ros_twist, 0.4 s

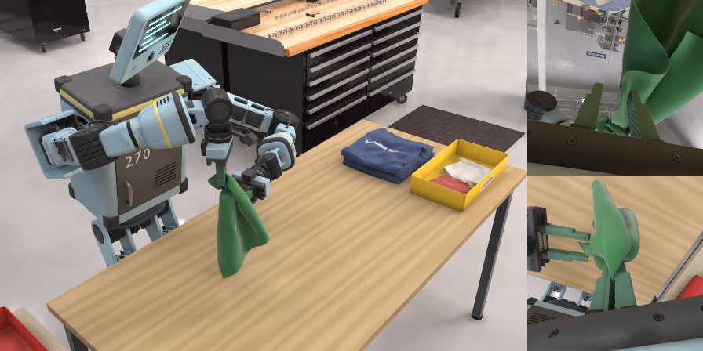R 509 -75 421, -1 0 -100, 59 -81 0, 3. L 481 -20 315, 22 -97 -3, 97 22 0, 32. Base. Camera 1406 -871 1138, -59 63 -51, 74 68 -2

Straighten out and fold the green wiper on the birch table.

right_twist: {linear: {x: 0.000, y: 0.000, z: 0.000}, angular: {x: 0.00, y: 0.00, z: 0.00}}
right_gripper: {position: 0.005}
left_twist: {linear: {x: 0.001, y: -0.014, z: 0.000}, angular: {x: 0.00, y: 0.00, z: 0.00}}
left_gripper: {position: 0.032}
cmd_vel: {linear: {x: 0.000, y: 0.000}, angular: {z: 0.000}}
